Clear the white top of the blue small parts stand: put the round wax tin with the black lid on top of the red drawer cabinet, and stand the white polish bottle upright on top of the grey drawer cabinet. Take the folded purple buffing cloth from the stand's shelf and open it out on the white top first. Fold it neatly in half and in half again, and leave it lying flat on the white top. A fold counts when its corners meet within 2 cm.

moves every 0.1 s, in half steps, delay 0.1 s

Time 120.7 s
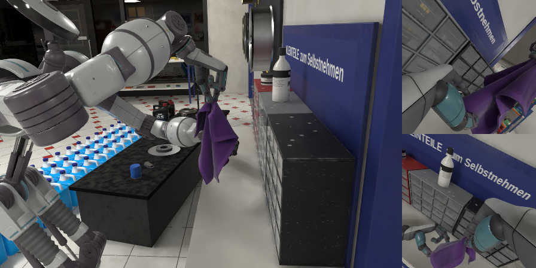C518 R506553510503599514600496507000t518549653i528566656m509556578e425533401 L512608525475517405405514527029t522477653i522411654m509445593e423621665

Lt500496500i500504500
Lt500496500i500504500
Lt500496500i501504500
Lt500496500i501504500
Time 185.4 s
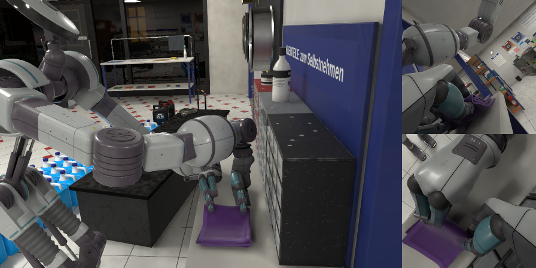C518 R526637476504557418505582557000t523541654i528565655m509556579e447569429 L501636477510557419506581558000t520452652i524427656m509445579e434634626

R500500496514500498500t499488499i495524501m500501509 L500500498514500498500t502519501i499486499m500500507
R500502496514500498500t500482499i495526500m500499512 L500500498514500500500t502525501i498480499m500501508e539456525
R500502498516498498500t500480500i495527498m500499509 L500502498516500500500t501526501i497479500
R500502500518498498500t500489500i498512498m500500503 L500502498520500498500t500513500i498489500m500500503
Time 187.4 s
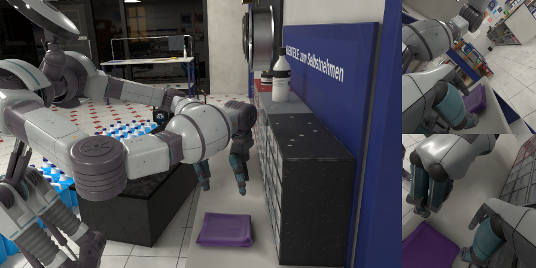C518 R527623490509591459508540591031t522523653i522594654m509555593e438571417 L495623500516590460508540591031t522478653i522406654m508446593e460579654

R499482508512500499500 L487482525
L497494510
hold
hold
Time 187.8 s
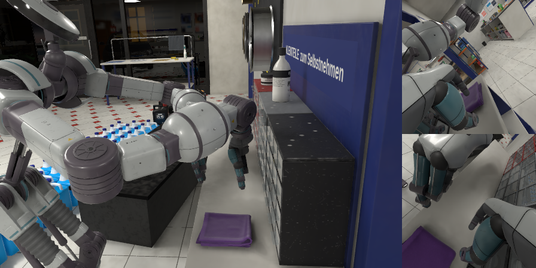C518 R527621492510593464508535593031t522523653i522594654m509555593e437572416 L493621504516592464509535593031t522478653i522406654m508446593e460576656

hold
R500500500
R500500498t500501500
R492500479504494502500t500504500i501496500
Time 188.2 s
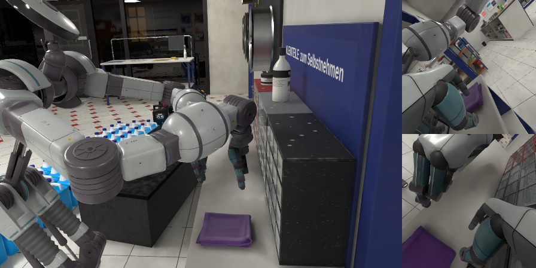C518 R526621491510593464508535593031t522523653i522594654m509555593e437572416 L493621503515592464509535593031t522478653i522406654m508446593e460576656

R483500456505490505500t500508500i501493500
R474500428509484507500t500510500i501490500e459496457
R468500416511480507500t500501500i499500500 L498498498
R463500405511478507500t500506499i500494499m500500498
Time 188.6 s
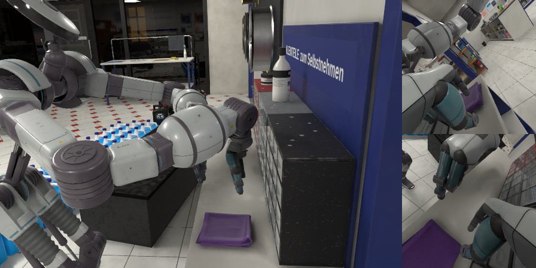C518 R521621477509595472495529596020t522530653i522587654m509555593e430571409 L493620503515592464509535593031t522478653i522406654m508446593e460575656

R457506408511478509500t500499500i500500501m499500500
R452508416513478510500t500502501i500497501
R443516425513478510500t499502501i500498501
R435522436511478509500t500504500i501495499e444502459 L500500500
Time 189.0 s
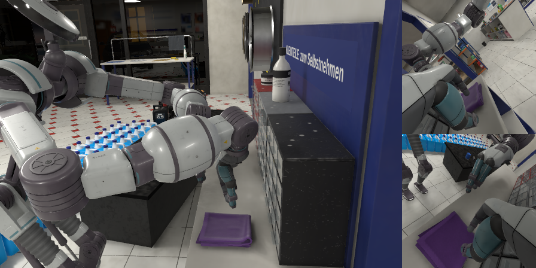C518 R512623463508598481481520596017t522532653i523585655m508554592e418573400 L493621503515592464509535593031t522478653i522406654m508446593e460576656

R430526447511480509500t501513497i502486497m500500497e444500461
R429530457509480509500t500502499i500497499m501500500
R430534463509482509500t500498501i500502501m500500501
R443540473507486507500i499506502m500500502
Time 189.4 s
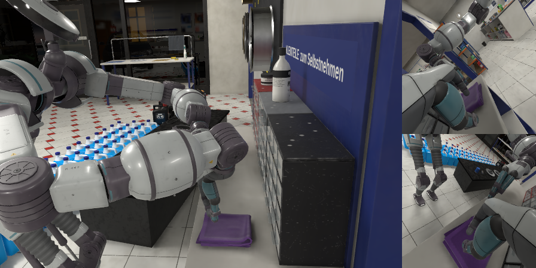C518 R498628454505599489467513593008t522537652i523578654m509554592e407574392 L493620503515592464509535593031t522478653i522406654m508446593e460576656

R460544483505492505500t500497501
R477544493
R488538501
R496524502
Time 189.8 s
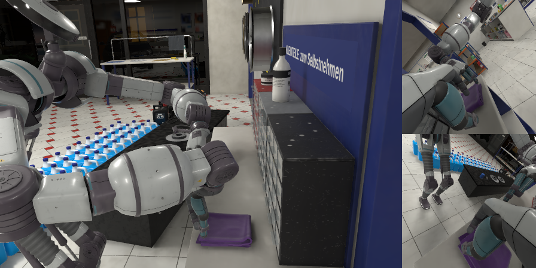C518 R492637452504600491463509593013t522534653i523581655m508554593e402576390 L493621503515592464509535593031t522478653i522406654m508446593e460576656

hold
L500500500
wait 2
R500504500502498500500
R498512498506496503500
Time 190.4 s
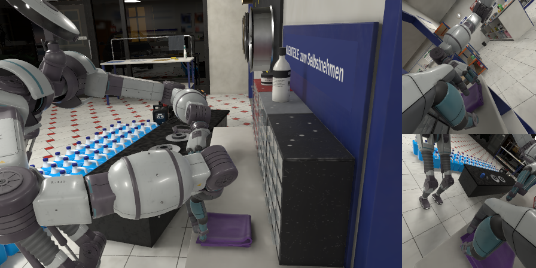C518 R492638452503600492463509592013t522534653i523581655m508554593e402577391 L493621503515592464509535593031t522478653i522406654m508446593e460576656

R498520498508496503500
R500522500
R502518500
R500514500
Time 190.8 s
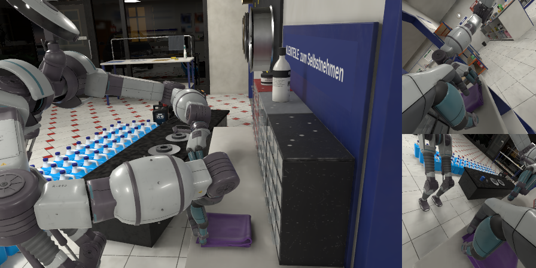C518 R491642452502600495461505592013t522534653i523581655m508554593e402579391 L493621503515592464509534593031t522478653i522406654m508446593e460576656

R500510500
R500508500
Ri500501500
hold
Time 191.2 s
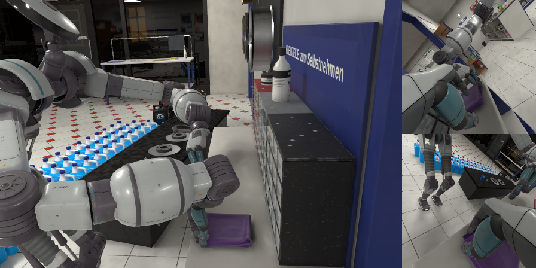C518 R491643452502600495461505592013t521534653i523581655m508554593e402579392 L493621503515592464509535593031t522478653i522406654m508446593e460576656

hold
Rt499499500i499502500
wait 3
Rt500501500i500499500
R498506500500502500500t500505500i500496500
R498506502500506500500t501507499i501494499m500500499
R498506502500510500500t501515496i502486496m500499496
R498506502500510500500t502521493i503480493
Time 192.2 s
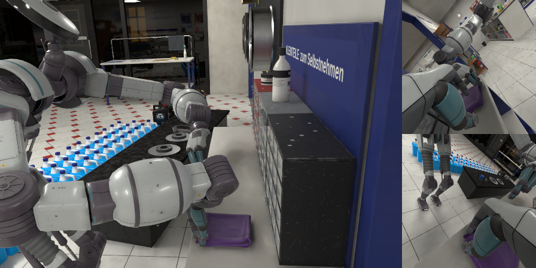C518 R491643452502600495465506594000t522543651i524572653m508554590e401579391 L493621503515592464509535593031t522478653i522406654m508446593e460576656

R496504502500510500500i503484495m500500496
R498504504500510500500t502511497m500500496
Rt502511497m500500496
R498504502m500500496
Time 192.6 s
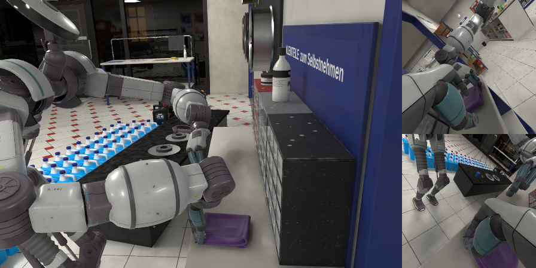C518 R491643453502600495470506595000t522547651i526568652m508554586e400579390 L493620503515592464509535593031t522478653i522406654m508446593e460576656

Rt501508498i501494498m500500496
Rt501504500i500497500m500500496
Rt500501500i499500500m500500496
Rt500500501i499501501m500501497
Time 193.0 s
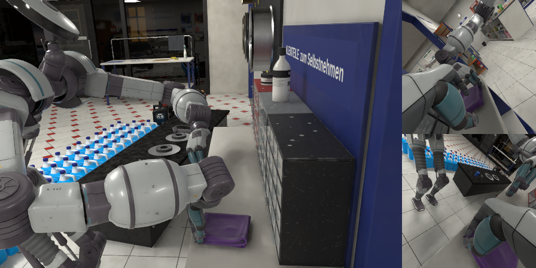C518 R491643453502600495470506595000t521547651i525569653m509554581e400579390 L493620503515592464509535593031t522478653i522406654m508446593e460576656

Rt500499501i499502501
R500500500t500498501i499503501m500501501
R500498500t500492501i499508501m500500502
R500496500t500486501i498514501m500499509
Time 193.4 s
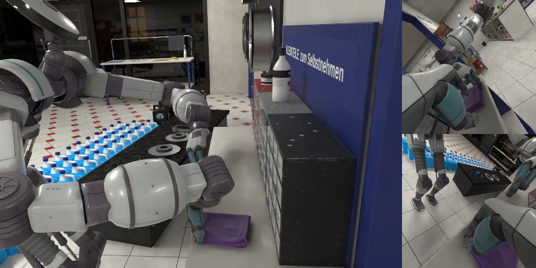C518 R490643453502600495470506595001t521543652i524574654m509555581e400579390 L493621503515592464509535593031t522478653i522406654m508446593e460576656

R500494498t500485501i498514501m500499506
R500492498t500487501i498512501
R500490500t500494500i499505500m500500503
R500486500t500498500i500501500
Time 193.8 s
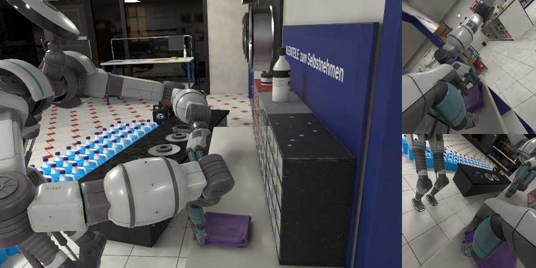C518 R490641453502600495470506595020t521529653i522587655m509554587e399579390 L493621503515592464509535593031t522478653i522406654m508446593e460576656

R500478500t500501500m500500503
R500466500m500500503
R500450500
R500442500m500501503
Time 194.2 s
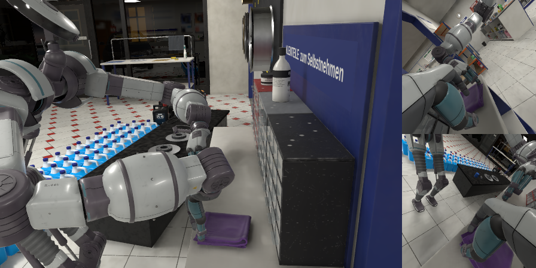C518 R491633453502600495470506595019t521530653i523586655m509554591e400577389 L493621503515592464509535593031t522478653i522406654m508446593e460576656

R500444502
R500460502
R500480500
hold
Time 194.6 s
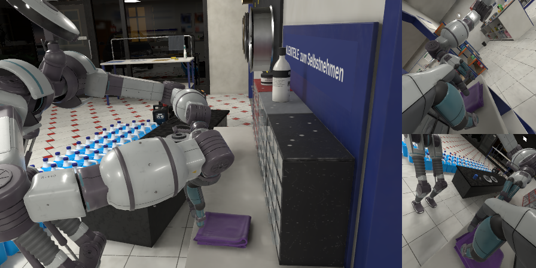C518 R490626453502600495470506595020t521530653i523586655m509555593e400574389 L493621503515592464509535593031t522478653i522406654m508446593e460576656

hold
hold
R502502498506504501500t500502500i500499500 L501502488t500498500i500501500
R503502494514508500500t500505500i500496500e485498492 L503506476500504500500t500495500i501505500
R501506488520512498500 L505510460500506502500t500495500
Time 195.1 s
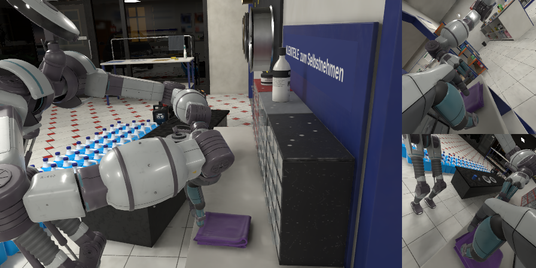C518 R491626453502600499473502596017t521532653i523585655m509555593e399575388 L493621501515592464510535593029t522476654i522407655m508446593e461576653

R502506486526516499500t500505500i500495500 L508512453500508502500t499495500
R500506486530518498500t500504500i501495500 L506514448500508502500t500495500i500504500
R502506484530518498500t500504500i501495500 L508514449500508502500t500496500i500504500
R502506484530520498500t500504500i501495500 L506514448500508502500t500495499i500504500e518512448
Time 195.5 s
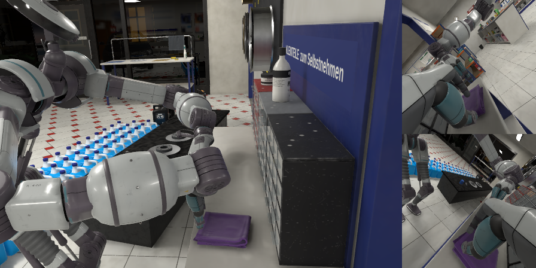C518 R491627451504598518484483597009t522538653i524579655m509555593e392576385 L495624491511592463515535593021t522470654i523412655m508446593e465580644

R502508486530520498500t500504500i500496500 L506512448498508502500t500495499i500504500e516510448
R500510486530520498500t500504500i500496500 L506514450498508500500t500496500i500504500
R500510486530518498500t499504500i500495500 L505518454498506500500t500497500i500504500
R501512488530518498500t500504500i501495500 L505522458500506500500t499497500i500504500
